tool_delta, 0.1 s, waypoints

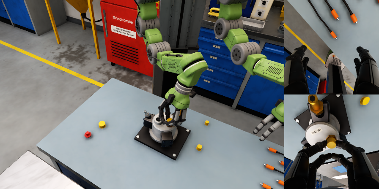R 105 646 532, -28 94 -19, 57 0 -82, 17, tips 19 -17 146, 18 17 146, -18 4 142, -18 -6 142. L 549 696 528, 0 100 0, -94 0 -33, 126, tips 18 74 147, 18 -74 147, -18 -74 147, -18 74 147. Base. Camera 1684, 0 69 73, 100 -1 0

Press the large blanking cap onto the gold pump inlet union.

R500501501500500499486t500508497i500489496m500493497r500507497 L500500500 B500499500
